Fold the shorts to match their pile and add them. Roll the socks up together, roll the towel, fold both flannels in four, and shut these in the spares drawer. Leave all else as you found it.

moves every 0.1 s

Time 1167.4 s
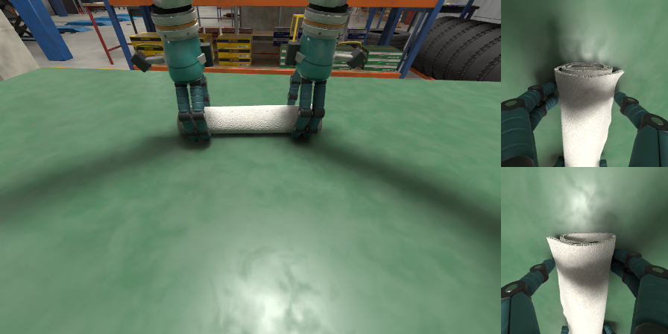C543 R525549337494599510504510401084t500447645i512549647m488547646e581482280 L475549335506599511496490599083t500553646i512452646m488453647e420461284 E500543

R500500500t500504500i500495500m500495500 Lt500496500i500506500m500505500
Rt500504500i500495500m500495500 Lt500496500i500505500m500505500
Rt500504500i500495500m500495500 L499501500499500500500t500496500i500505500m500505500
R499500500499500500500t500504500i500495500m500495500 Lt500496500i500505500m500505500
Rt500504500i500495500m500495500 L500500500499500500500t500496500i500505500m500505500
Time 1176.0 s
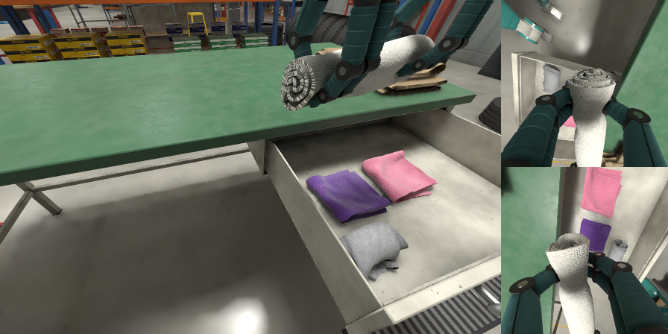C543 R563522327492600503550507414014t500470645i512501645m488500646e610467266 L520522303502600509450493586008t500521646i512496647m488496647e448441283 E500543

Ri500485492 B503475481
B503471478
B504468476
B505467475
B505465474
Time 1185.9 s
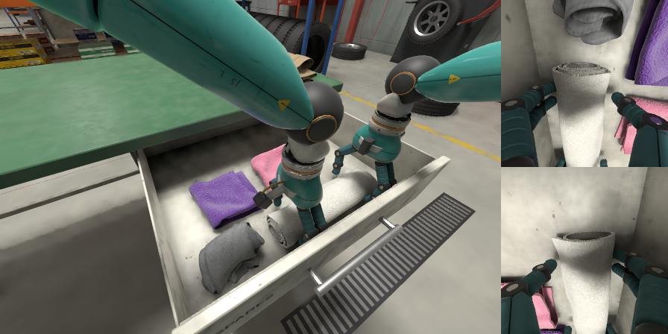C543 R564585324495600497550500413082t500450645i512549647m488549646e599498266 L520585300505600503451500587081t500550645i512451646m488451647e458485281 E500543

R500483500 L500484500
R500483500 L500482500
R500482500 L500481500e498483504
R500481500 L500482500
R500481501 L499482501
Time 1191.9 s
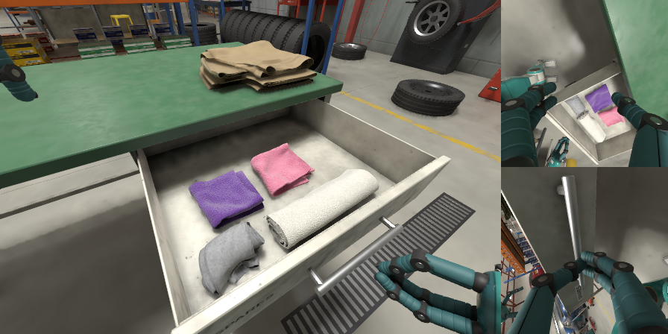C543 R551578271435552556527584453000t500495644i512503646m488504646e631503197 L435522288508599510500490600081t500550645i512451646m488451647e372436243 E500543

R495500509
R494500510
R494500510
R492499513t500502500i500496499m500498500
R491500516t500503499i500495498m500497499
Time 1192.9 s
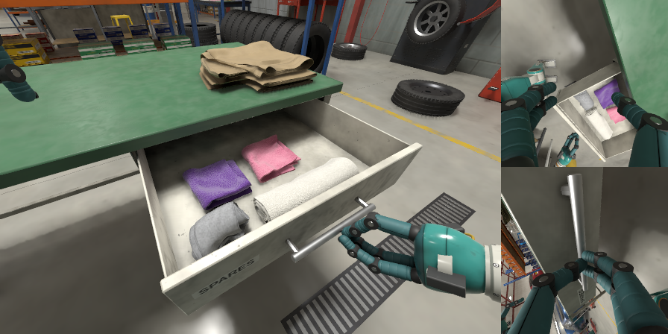C543 R542578287435552556526584453000t500496644i512505647m488503646e626512208 L435522288508599510500490599081t500550645i512451646m488451647e372436243 E500543

R485500525t500508497i500490496m500494498e489511520
R485500525t500508496m500494497
R485500525t500509496i500489495m500493497
R485500525t500510495m500493496
R485500525i500488494m500492496
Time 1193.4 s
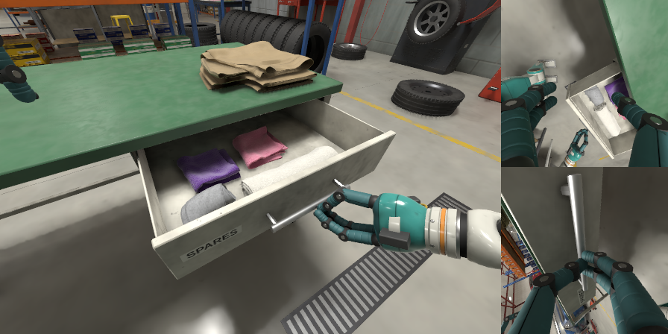C543 R535578300435552556526584453000t500497644i512504647m488502646e620517219 L435522288508599510500490599081t500550645i512451646m488451647e372436243 E500543

R485500525t500511494
R485500525t500512494i500487494m500491496
R485500524t500512493i500486493
R485500524t500512493m500490495
R485499525t500512493i500486493m500489494
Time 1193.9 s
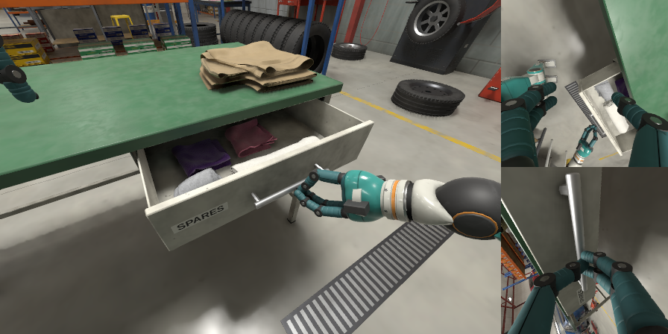C543 R528578313435552556526584453000t500498643i512503647m488502646e613519231 L435522288508599510500490600081t500550645i512451646m488451647e372436243 E500543

R485498525t500513493m500488494
R485498525t500513492i500485492
R485498524t500514492m500487494
R486498523t500515491i500484491m500487493
R486498523501499500500i500483491m500486493
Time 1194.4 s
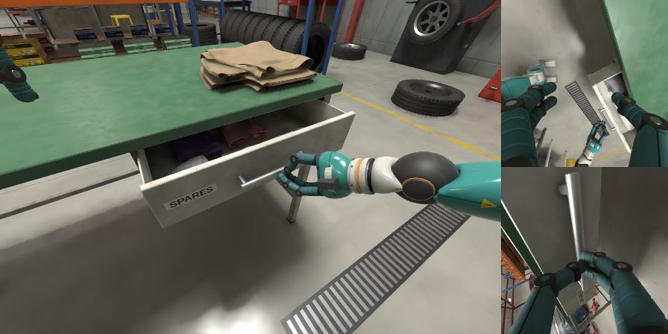C543 R521578325435552556526584452000t500499643i512503646m488502645e605519243 L435522288508599510500490599081t500550645i512451646m488451647e372436243 E500543

R487498522t500516490m500486492
R488498520i500483491e487490524
R488498519
R489498518500500500500
R490497517
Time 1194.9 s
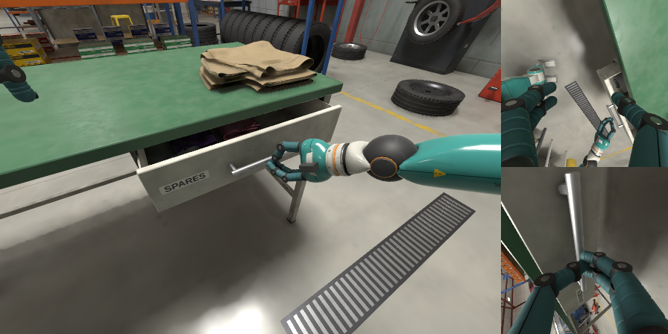C543 R515578335435552555527584453000t500499643i512503646m488501645e598514255 L435522288508599510500490599081t500550645i512451646m488451647e372436243 E500543

R491498515
R492498513
R492498512
R493498511
R494498509
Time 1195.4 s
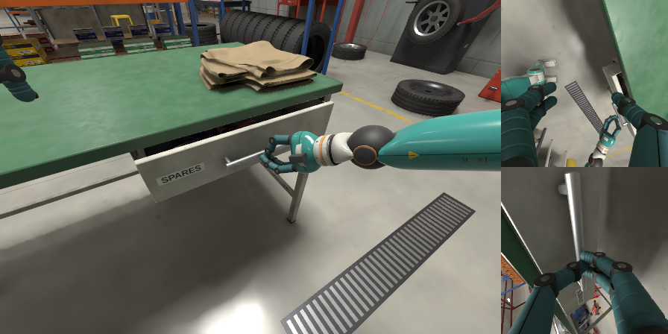C543 R512578341435552555527584452000t500499643i512502646m488501645e592508263 L435522288508599510500490599081t500550645i512451646m488451647e372436243 E500543

R496498507
R496498506
hold
R498498503
hold
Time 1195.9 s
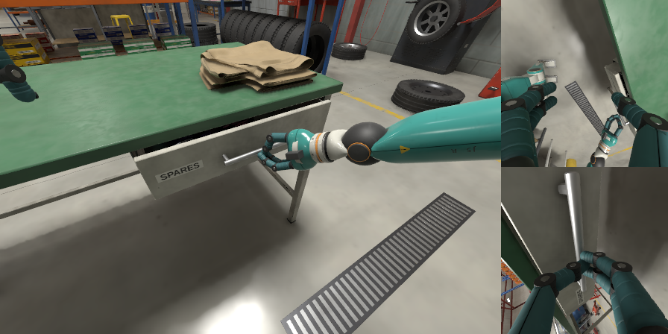C543 R511578343435552555527584452000t500499643i512502646m488501645e590506266 L435522288508599510500490600081t500550645i512451646m488451647e372436243 E500543

Rt500515491m500487493
Rt500508495i500489495m500492496
Rt500502498i500494497m500497498
Rt500496501i500499500m500502501
R498498502t500499500i500497499m500499500
R498498504
R497499506
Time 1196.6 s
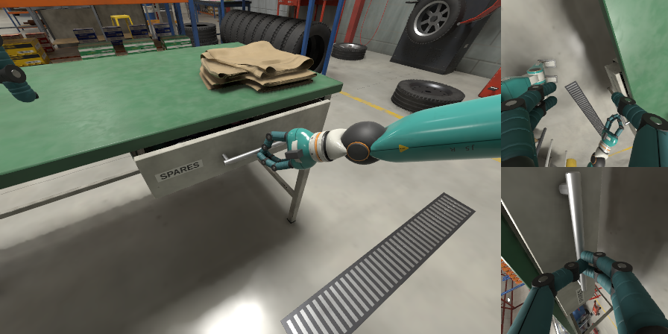C543 R510578344435552555527584453000t500497643i512503647m488503646e589505267 L435522288508599510500490599081t500550645i512451646m488451647e372436243 E500543

R496499507
R496499507t500501500i500496498m500497499
R496499507
R496499507
R496499507
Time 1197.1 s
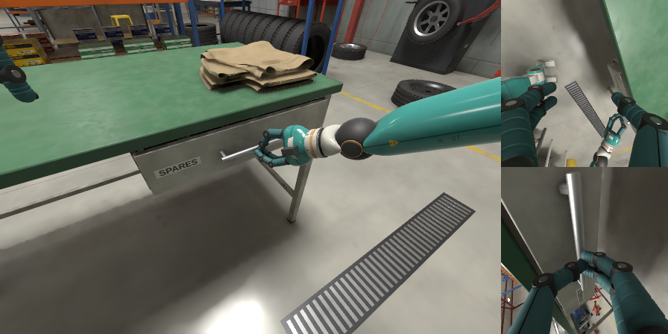C543 R508578347435552555526584453000t500497643i512503646m488503646e585501271 L435522288508599510500490600081t500550645i512451646m488451647e372436243 E500543

R496499507
R496499506
R497499505
R497499505
hold
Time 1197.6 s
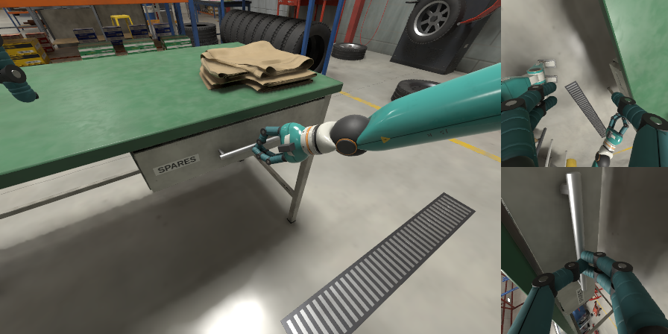C543 R507578349435552555526584452000t500497643i512503646m488503646e581499274 L435522288508599510500490600081t500550645i512451646m488451647e372436243 E500543

R498499503
R498499503
hold
hold
hold
R498499503
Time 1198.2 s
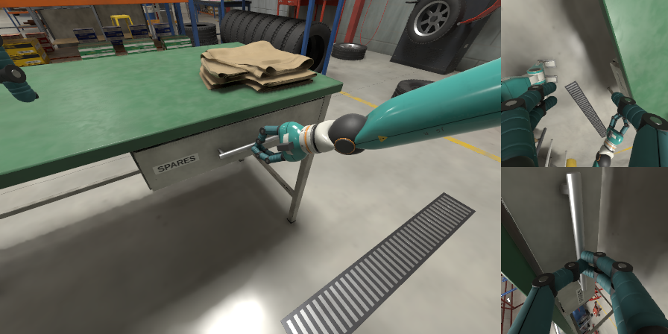C543 R507578350435552555526584452000t500497643i512503646m488503646e580499274 L435522288508599510500490600081t500550645i512451646m488451647e372436243 E500543

R498499504
R497499504
R497499504
R498499504t500501500
R498499504
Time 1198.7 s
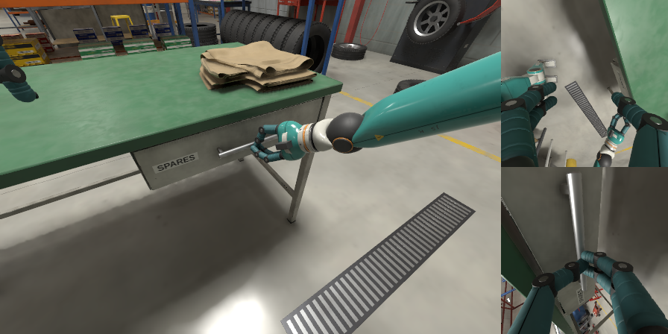C543 R506578351435552555526584453000t500498643i512504647m488503646e578498275 L435522288508599510500490599081t500550645i512451646m488451647e372436243 E500543

hold
hold
R502500498t500496502i500499499m500502500
R506499491t500480504i500515502m500515502
R509499486t500465503i500530502m500530502
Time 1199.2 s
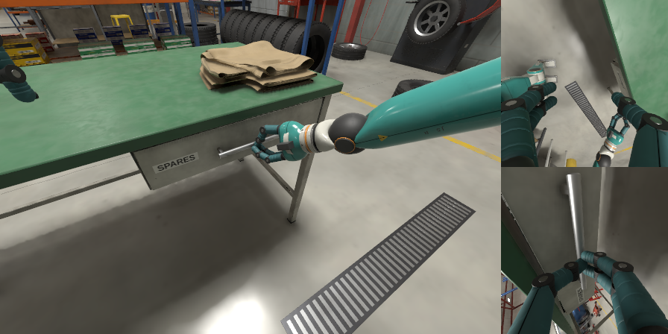C543 R507578349435552556526584453000t500493644i512505647m488506646e581499273 L435522288508599510500490600081t500550645i512451646m488451647e373436243 E500543

R511498483t500461501i500535501m500535501
R511497482499500499500t500472499
R512496482498501499500i500519498m500519499e527527468
R513493483497501498500e523523469
R513491483496502498500t500498500m500506499e519515474
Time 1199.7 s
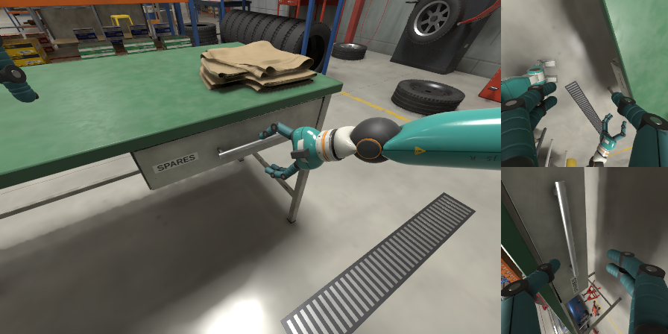C543 R514576340437555554528582450071t500454645i512543647m488543647e596511259 L435522288508599510500490600081t500550645i512451646m488451647e372436243 E500543

R514490483496502497500m500503499e518507480
R514489483496502497500
R514489483495502497500
R514486485495502497500
R514485485495502497500
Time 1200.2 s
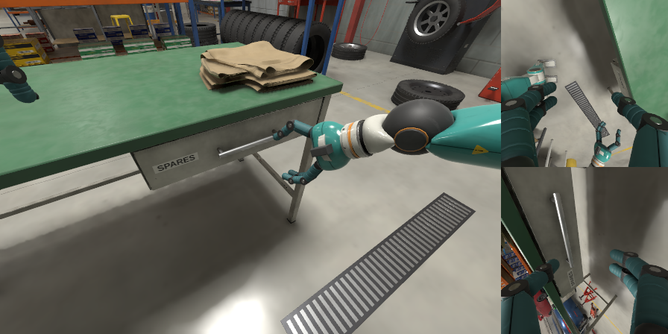C543 R522570330443564552531575442075t500454646i512545647m488545647e606513249 L435522288508599510500490600081t500550645i512451646m488451647e372436243 E500543

R513485485495502497500
R513484486495502497500
R513483488496501498500
R512484489496501498500
R511484490496502497500
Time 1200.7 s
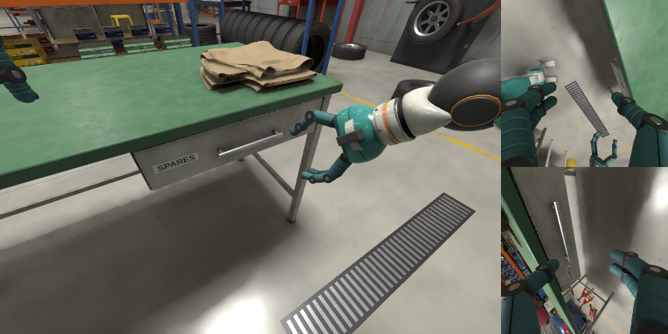C543 R529561323448571548532568434075t500454646i512545647m488545646e614507246 L435522288508599510500490600081t500550645i512451646m488451647e372436243 E500543

R510484491496501498500
R508486493497501498500
R505492496
hold
hold
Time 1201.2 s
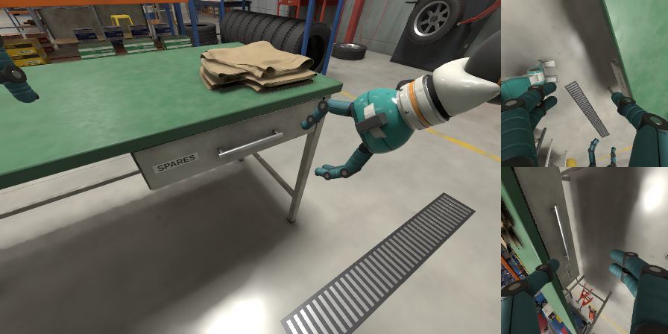C543 R533555319451574546533565431075t500454646i512545647m488545646e617503245 L435522288508599510500490600081t500550645i512451646m488451647e372436243 E500543

hold
hold
hold
hold
hold
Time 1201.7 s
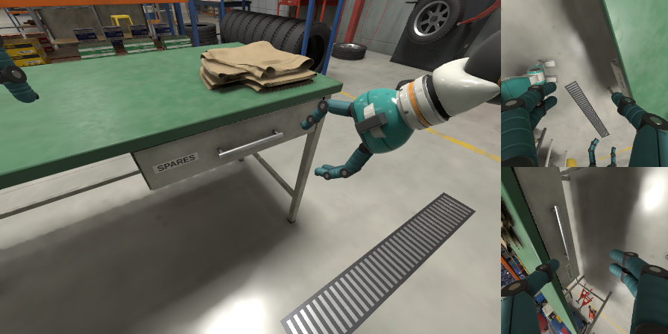C543 R533555319451574546533565431075t500454646i512545647m488545646e617503245 L435522288508599510500490600081t500550645i512451646m488451647e372436243 E500543

hold
hold
hold
hold
hold
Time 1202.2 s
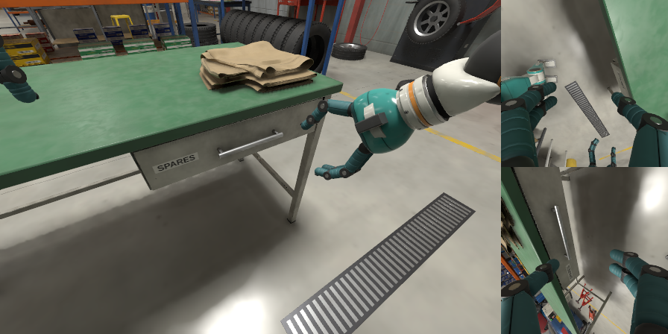C543 R533555319451574546533565431075t500454646i512545647m488545646e617503245 L435522288508599510500490600081t500550645i512451646m488451647e372436243 E500543

done
